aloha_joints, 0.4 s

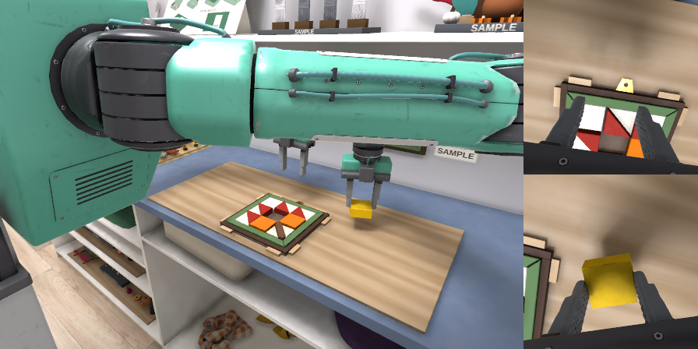R joints 84 55 -103 100 83 -73 22, 578 -323 81, 0 0 -100, 42 -91 0, 50. L joints 73 1 -82 74 -108 93 70, 593 -108 117, 0 1 -100, -2 -100 -1, 56. Torso joints 668. Base. Camera -138 -569 484, 72 57 -41, 61 -79 -2
[1.281, 0.018, -1.427, 1.295, -1.888, 1.625, 1.228, 0.51, 1.473, 0.956, -1.793, 1.747, 1.455, -1.278, 0.384, 0.46, 0.668, 0.000, 0.000, 0.000]

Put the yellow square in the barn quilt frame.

[1.325, 0.048, -1.405, 1.146, -1.862, 1.610, 1.052, 0.51, 1.477, 0.877, -1.811, 1.904, 1.405, -1.294, 0.789, 0.37, 0.665, 0.000, 0.000, 0.000]
